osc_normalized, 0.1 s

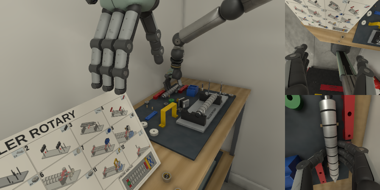R 643 -432 31, 13 -1 -99, 99 -9 13, 27, tips 0 -24 145, 23 21 146, 0 21 147, -23 21 147. L 397 258 393, 0 0 -100, 0 -100 0, 126, tips 0 76 145, 23 -74 147, 0 -74 147, -23 -74 147. Base. Camera 227 489 473, 52 -74 -43, -83 -55 -6

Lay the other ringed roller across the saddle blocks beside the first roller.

[0.000, 0.000, 0.000, 0.000, 0.000, 0.000, 0.85, 0.000, 0.063, -0.034, 0.000, -0.036, -0.012, 0.000, -0.035, -0.012, 0.000, -0.033, -0.013, 0.000, 0.000, 0.000, 0.000, 0.000, 0.000, -1.00, 0.000, 0.000, 0.000, 0.000, 0.000, 0.000, 0.000, 0.000, 0.000, 0.000, 0.000, 0.000, 0.000, 0.000, 0.000]
